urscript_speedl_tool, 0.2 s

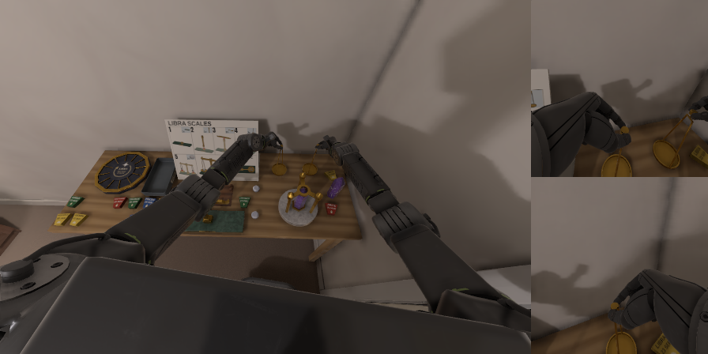R 242 587 572, -53 72 45, 64 0 76, 3, tips 13 28 104, 13 49 105, 6 38 53, -8 35 47, -18 35 43. L 69 585 570, 71 71 2, 3 0 -100, 4, tips 12 -26 104, 13 -48 105, 5 -38 53, -9 -35 47, -18 -35 43. Base. Head 8 56. Camera 776, 0 83 56, 100 0 0

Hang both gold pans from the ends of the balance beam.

speedl(in_tool([0.000, 0.000, 0.000, 0.00, 0.00, 0.00]), a=5) # right
rq_move(255) # right
set_thumb([0.000, 0.000, 0.000]) # right
set_index([0.000, 0.000, 0.000]) # right
set_middle([0.000, 0.000, 0.000]) # right
set_ring([0.000, 0.000, 0.000]) # right
set_little([0.000, 0.000, 0.000]) # right
speedl(in_tool([0.030, 0.031, -0.053, 0.00, 0.00, 0.00]), a=5) # left
rq_move(255) # left
set_thumb([0.000, 0.000, 0.000]) # left
set_index([-0.002, -0.006, 0.002]) # left
set_middle([0.000, 0.000, 0.000]) # left
set_ring([0.000, 0.000, 0.000]) # left
set_little([0.000, 0.000, 0.000]) # left
set_base([0.000, 0.000, 0.00])
set_head([0.00, 0.00])
